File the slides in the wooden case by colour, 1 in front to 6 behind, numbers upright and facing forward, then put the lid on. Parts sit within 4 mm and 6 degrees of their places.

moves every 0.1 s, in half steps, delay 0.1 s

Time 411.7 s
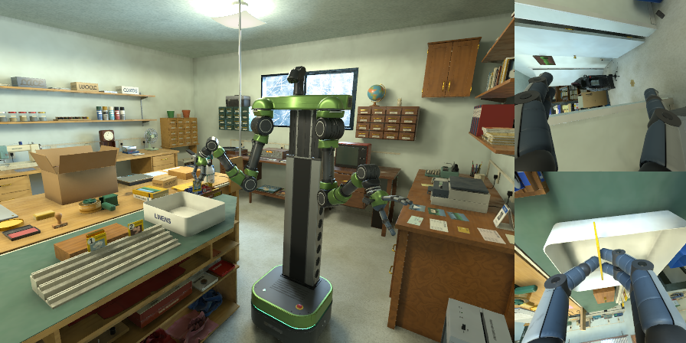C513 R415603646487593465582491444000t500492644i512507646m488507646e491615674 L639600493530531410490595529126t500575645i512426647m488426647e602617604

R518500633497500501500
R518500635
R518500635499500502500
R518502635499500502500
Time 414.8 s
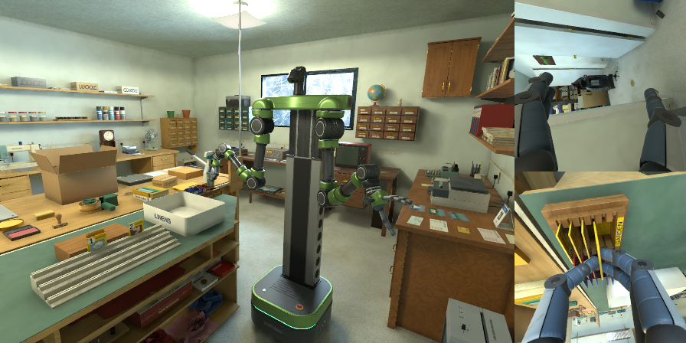C513 R422621718484591461583491445000t500492644i512507646m488507646e502617686 L639600493530531410490595529126t500575645i512426647m488426647e602617604

R504510506503500499500
R501512503503500497500
R499516497508500496500
R498522493510500495500
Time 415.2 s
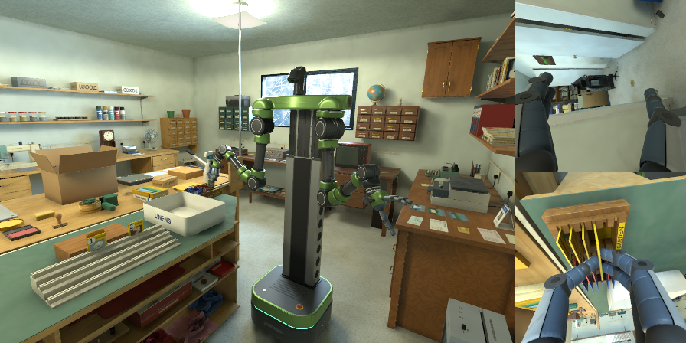C513 R423623718485592463583491444000t500492644i512507646m488507646e503617685 L639600493530531410490595529126t500575645i512426647m488426647e602617604

R498520489515500494500
R496516488516500495500
R497514490515500494500
R497514495510500495500
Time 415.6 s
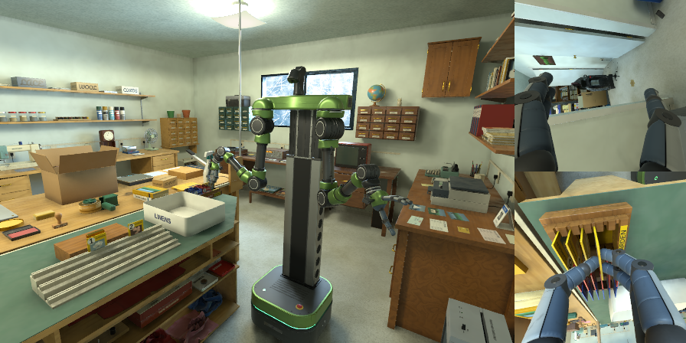C513 R422626716488595471582493444000t500492644i512507646m488507646e505617683 L639600493530531410490595529126t500575645i512426647m488426647e602617604

R499510497
R500504500503500499500
hold
hold
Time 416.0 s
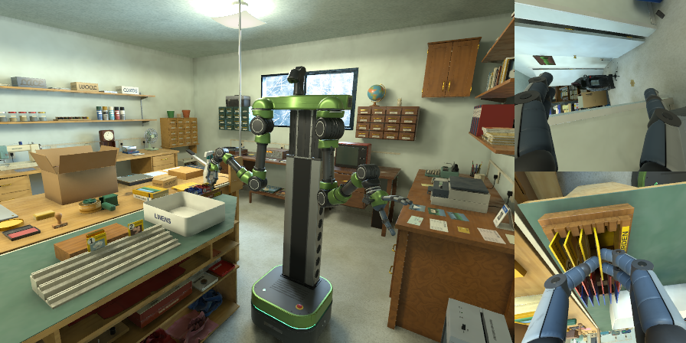C513 R422628716489596474582494444000t500492644i512507646m488507646e505617683 L639600493530531410490595529126t500575645i512426647m488426647e602617604

Rt500505498i500495498m500494497
R502498501t500502499i500498499m500498499
R502496501t500499500i500501500m500501500
R502492501
R500478500t500499500i500502500m500502500
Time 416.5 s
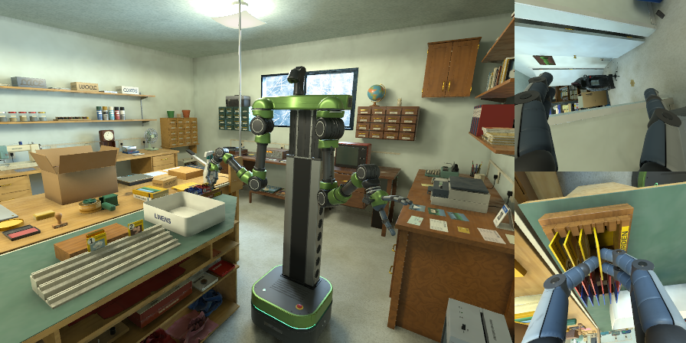C513 R422627716489596474582494444002t500490645i512508646m488509646e505617683 L639600493530531410490595529126t500575645i512426647m488426647e602617604

R498464493t500498500i500503500m500503500
R491454463t500496500i500504500m500504500
R484452429i500505500
R478464397m500503500
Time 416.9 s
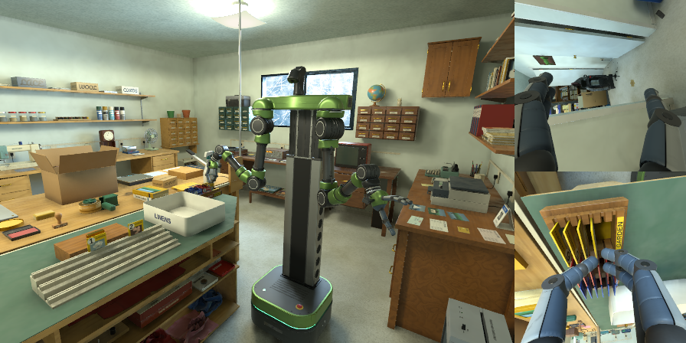C513 R420619709489596474582494443009t500486645i512512646m488512646e503617684 L639600493530531410490595529126t500575645i512426647m488426647e602617604

R473478379i500503500
R472490370498500499500t500499500
R471492368
R473492368
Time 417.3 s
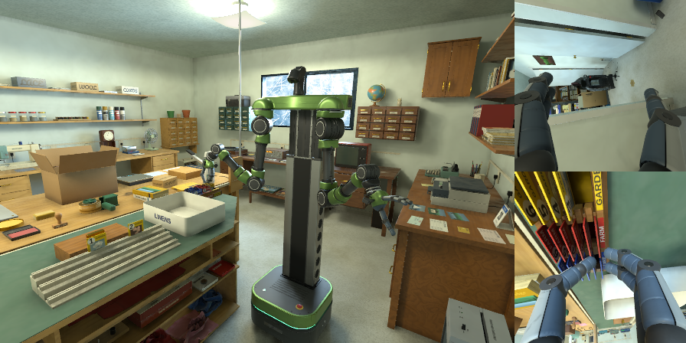C513 R416617689490596474582494443012t500485645i512514646m488514646e502617681 L639600493530531410490595529126t500575645i512426647m488426647e602617604

R472492370
R472492370498500499500
R470492370
R471492368
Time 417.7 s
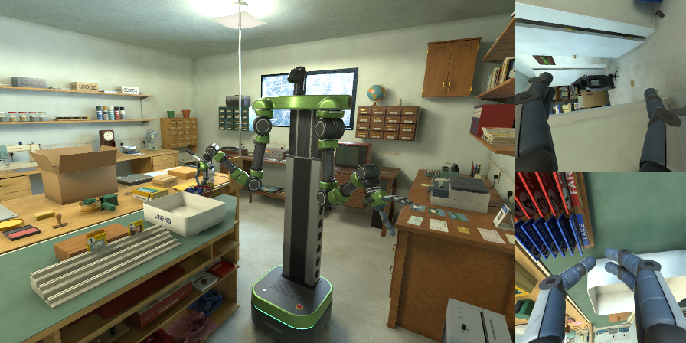C513 R411616666490596474582493443012t500485645i512514646m488514646e497616678 L639600493530531410490595529126t500575645i512426647m488426647e602617604

R470490370
R472490370
R472490370498500499500
R472492370
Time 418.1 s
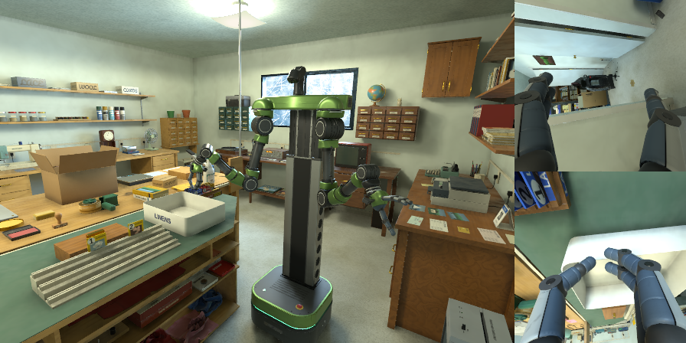C513 R406615643490596474582493443012t500485645i512514646m488514646e488614671 L639600493530531410490595529126t500575645i512426647m488426647e602617604

R470492370
R472492370
R472490370
R472490370
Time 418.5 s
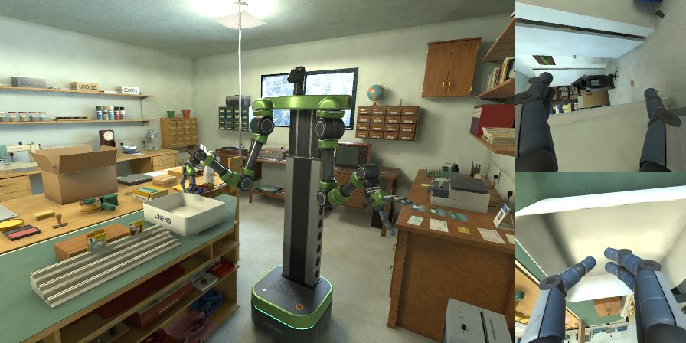C513 R401614619490596474582493443012t500485645i512514646m488514646e480610660 L639600493530531410490595529126t500575645i512426647m488426647e602617604

R470490370
R471492368498500499500
R472492370
R472492370
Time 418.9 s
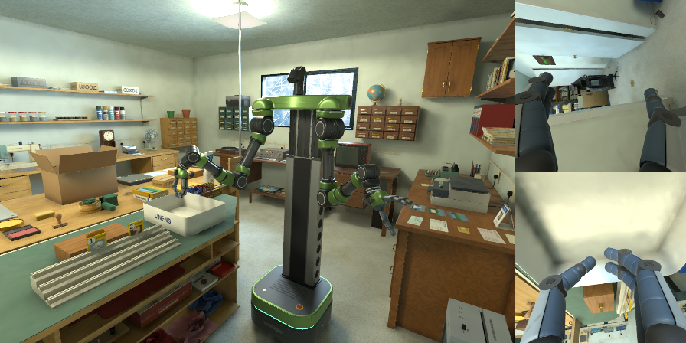C513 R396613596491596474582492443012t500485645i512514646m488514646e472603648 L639600493530531410490595529126t500575645i512426647m488426647e602617604

R472490370
R472490370497500501500
R472490370
R472490370
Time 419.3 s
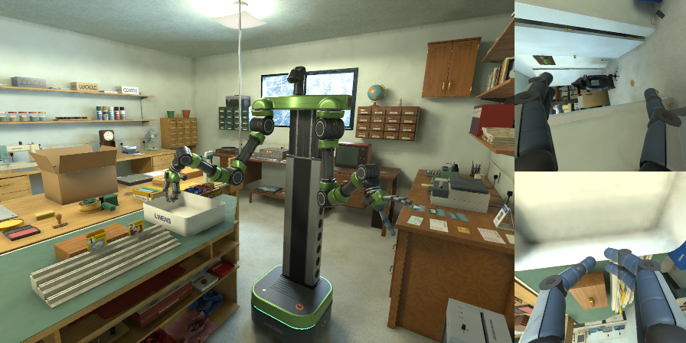C513 R391611573491596473582492443012t500485645i512514646m488514646e466592634 L639600493530531410490595529126t500575645i512426647m488426647e602617604

R472490370
R471490372
R471490378
R478492404
